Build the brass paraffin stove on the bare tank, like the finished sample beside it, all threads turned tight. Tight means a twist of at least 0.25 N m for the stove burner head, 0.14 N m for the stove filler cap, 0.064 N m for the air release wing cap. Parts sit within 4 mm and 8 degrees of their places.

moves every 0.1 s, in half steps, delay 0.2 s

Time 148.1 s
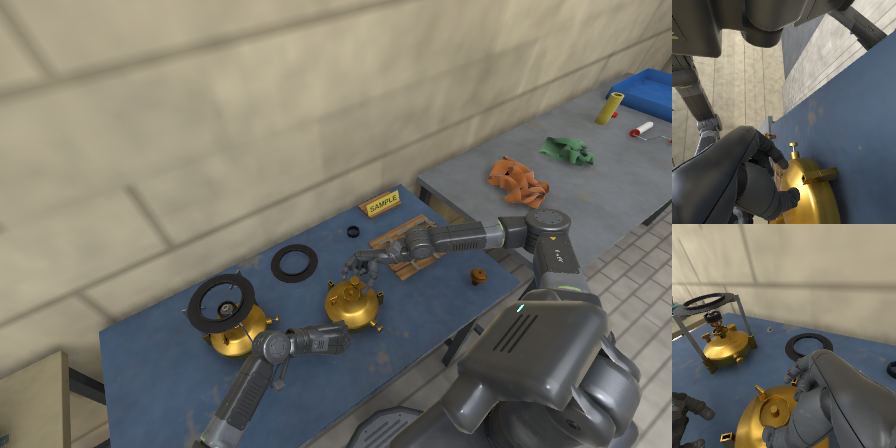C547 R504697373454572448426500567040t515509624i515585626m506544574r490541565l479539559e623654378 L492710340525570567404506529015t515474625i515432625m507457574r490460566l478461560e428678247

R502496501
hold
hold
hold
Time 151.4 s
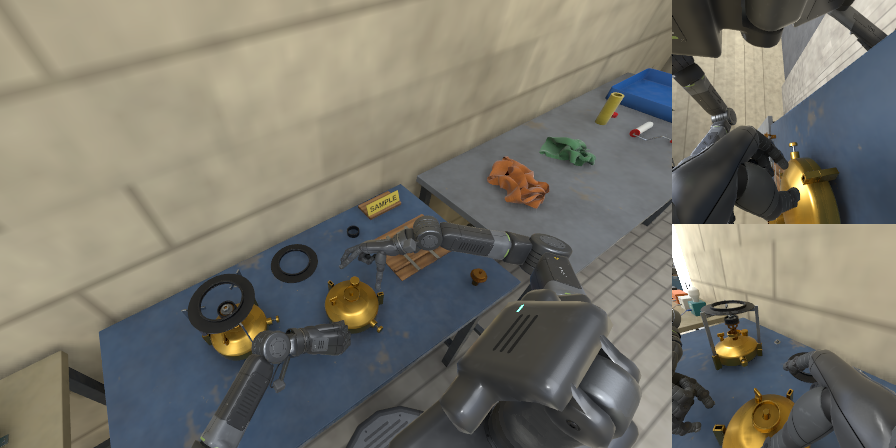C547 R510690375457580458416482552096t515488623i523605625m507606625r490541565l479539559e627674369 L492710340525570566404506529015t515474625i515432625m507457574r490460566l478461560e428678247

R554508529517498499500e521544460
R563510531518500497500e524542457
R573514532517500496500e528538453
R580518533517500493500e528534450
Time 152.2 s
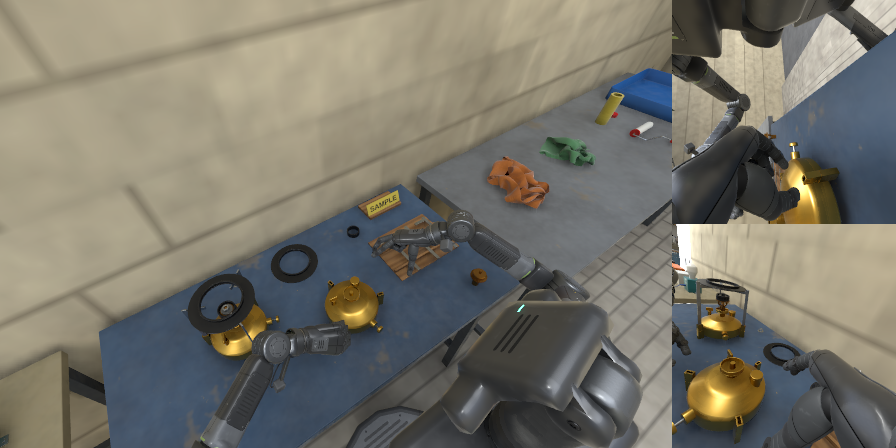C547 R535695388461589476415475546096t515488623i523605625m507606625r490541565l479539559e636688352 L492710340525570567404506529015t515474625i515432625m507457574r490460566l478461560e428677247

R607524517515504483500e533514447
R609524513513502482500e534508450
R604520509511502481500e531502453
R601518503509502481500e530498454
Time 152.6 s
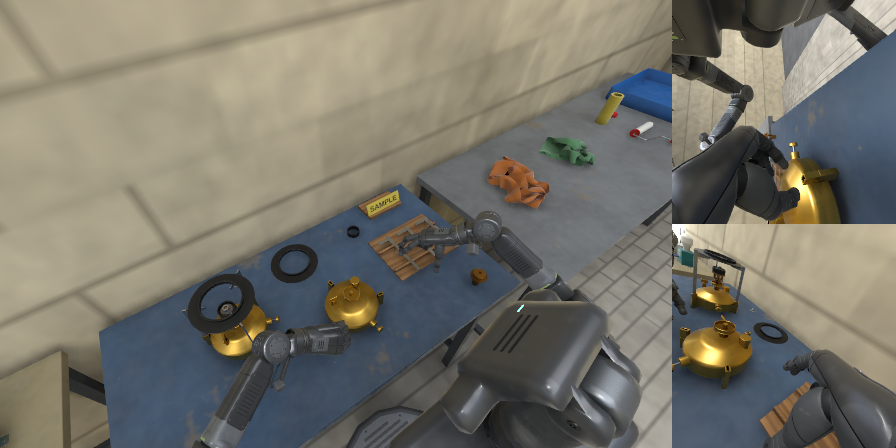C547 R557701393469594486414478546096t515488623i523605625m507606625r490541565l479539559e643693341 L492710340525570566404506529015t515474625i515432625m507457574r490460566l478461560e428678247

R598514498509502481500e528496456
R593510494507500483500e526494459
R586508493507500483500e525492463
R579506492505500483500e522490466
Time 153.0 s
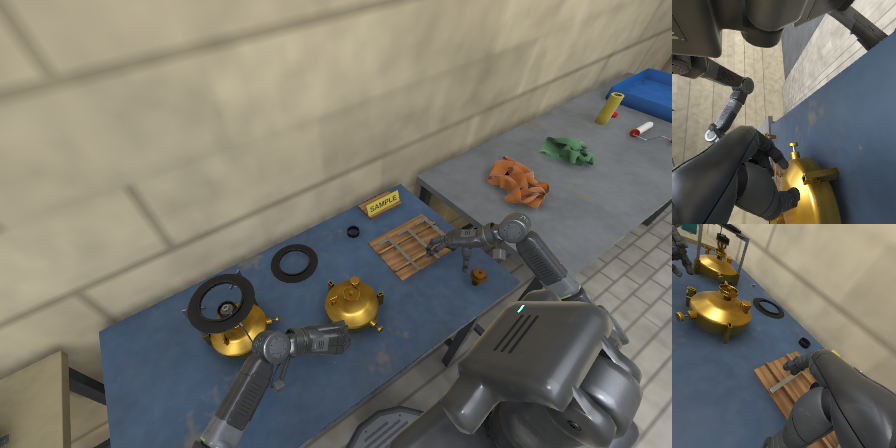C547 R579705394481598494412486546096t515488623i523605625m507606625r490541565l479539559e650693330 L492710340525570567404506529015t515474625i515432625m507457574r490460566l478461560e428678247

R569504491503500484500
R559500490503500487500
R549500490503500487500
R539498492504500490500
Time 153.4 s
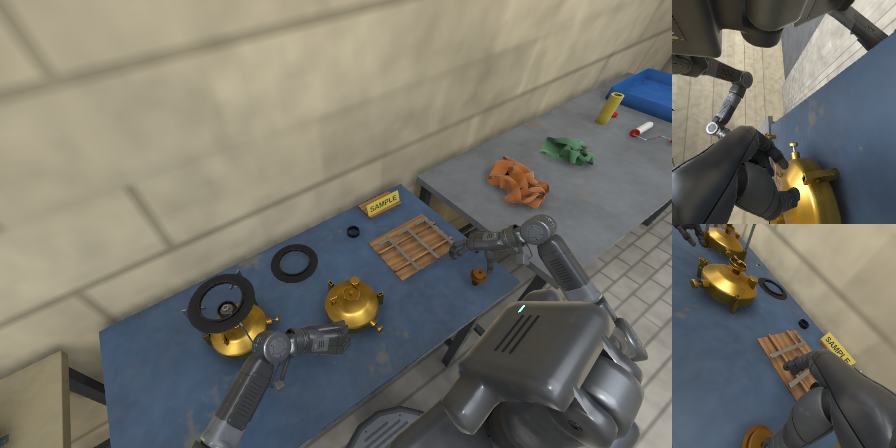C547 R596706392492600498411494545096t515488623i523605625m507606625r490541565l479539559e654691323 L492710340525570567404506529015t515474625i515432625m507457574r490460566l478461560e428677247

R528498495501500493500
R515500498
hold
hold
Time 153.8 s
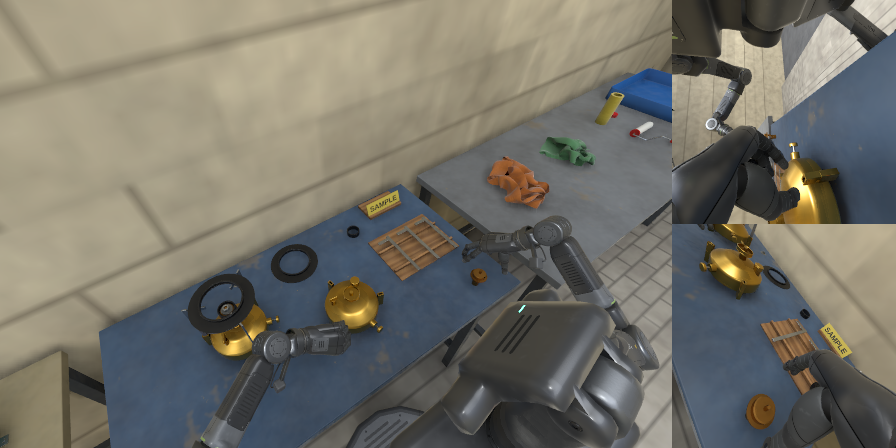C547 R606706391499600500411500545096t515488623i523605625m507606625r490541565l479539559e657690319 L492710340525570567404506529015t515474625i515432625m507457574r490460566l478461560e428677247

R498498499
hold
hold
hold
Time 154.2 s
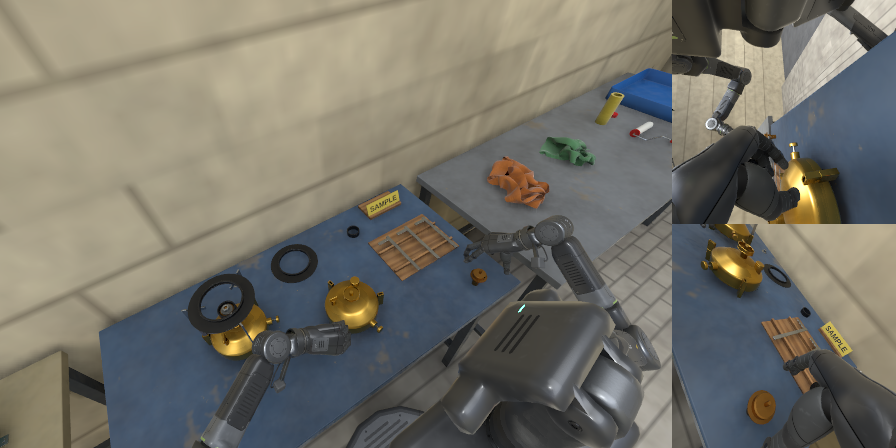C547 R606706391500600500411500545096t515488623i523605625m507606625r490541565l479539559e657690319 L492710340525570567404506529015t515474625i515432625m507457574r490460566l478461560e428677247

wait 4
R499500502
hold
hold
hold
R496510502t500504501i501495500m500495500
R494518500501500498500t500510501i501490500m500489500
R496514499t500513501i500488500m500487500
R498504499t500513500i500488500m500487500
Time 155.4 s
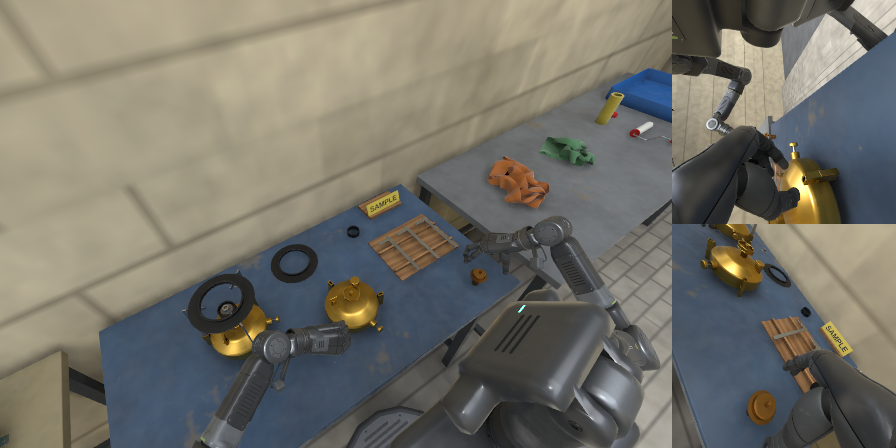C547 R606708391500600500411500545096t515490624i524601625m507603625r490541565l479539559e656690319 L492710340525570567404506529015t515474625i515432625m507457574r490460566l478461560e428677247

Rt500512500i500488500m500488500
Rt500506500i500494500m500490500
Rt500507500i500495500m500495500
Rt500503500i500498500m499500500
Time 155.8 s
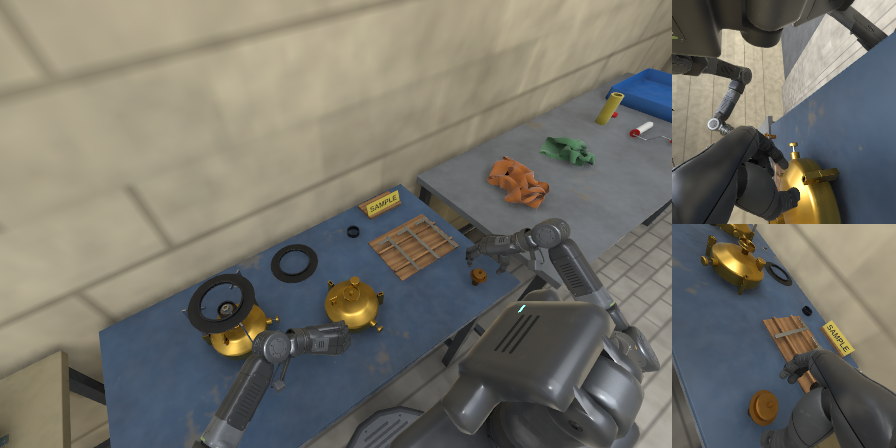C547 R606709391500600500411500545065t515506624i524585625m507587625r490541565l479539559e656691318 L492710340525570567404506529015t515474625i515432625m507457574r490460566l478461560e428677247

Rt500508500i500495500m500499500r500500499l500500499
Rt500501500i500499500m500499500r500500501l500499500
Rt500506500i500497500m500496500r500500499l500500499
Rt500498500i500501500m500499500r500500501l500500501
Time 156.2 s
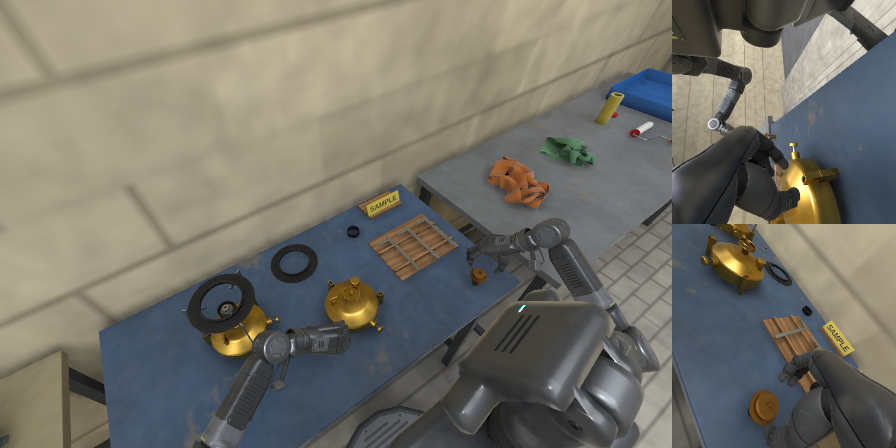C547 R606709391500600500411500545055t515513624i524581625m506583625r490541566l479539559e656691318 L492710340525570567404506529015t515474625i515432625m507457574r490460566l478461560e428677247

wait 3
R499502502
R496520502
R493536502
R494542500
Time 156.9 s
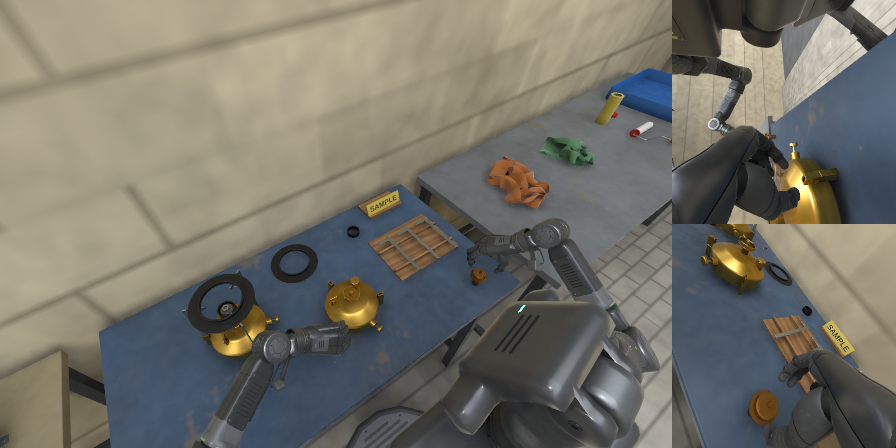C547 R605710391500600500411500545056t515511624i524582625m506582625r490541566l478539560e656691318 L492710340525570567404506529015t515474625i515432625m507457574r490460566l478461560e428677247

R499534502
R499526502
R498516499
R498508499
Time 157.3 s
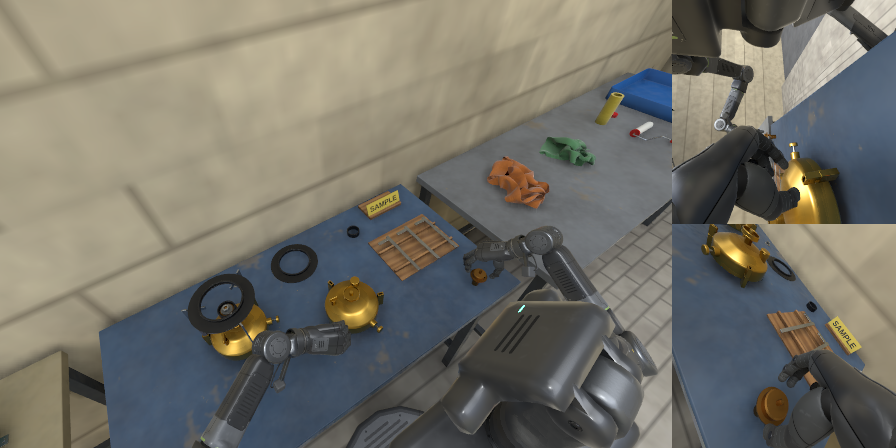C547 R605718391500600500411500545056t515511624i524582625m506582625r490541566l478539560e654693316 L492710340525570567404506529015t515474625i515432625m507457574r490460566l478461560e428677247

hold
hold
Rt500503500i500497500m500497500
Rt500509500i500492500m500492500
Rt500512500i500488500m500488500
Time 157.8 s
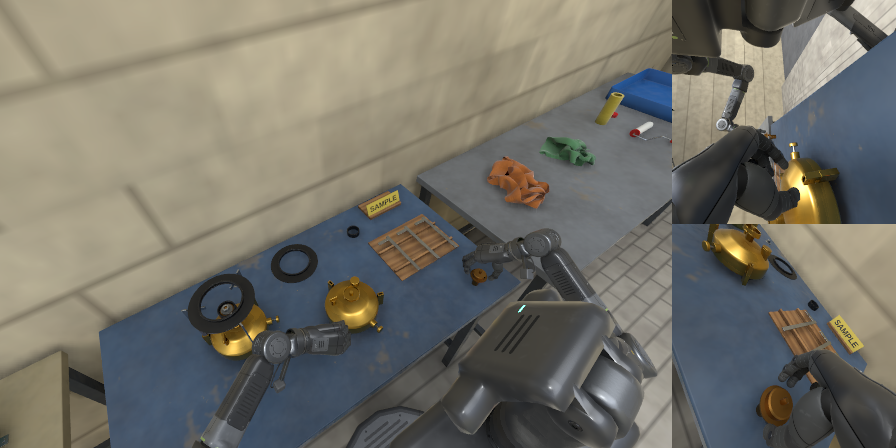C547 R605719391500600500411500545055t515512624i524581625m506582625r490541566l478539560e654694315 L492710340525570567404506529015t515474625i515432625m507457574r490460566l478461560e428677247

Rt500511500i500489500m500489500
Rt500503500i500499500m500499500l501500499
Rt500507498i500500499m500497498r500500497l501500497
R500500500t501514497i499497499m500495498
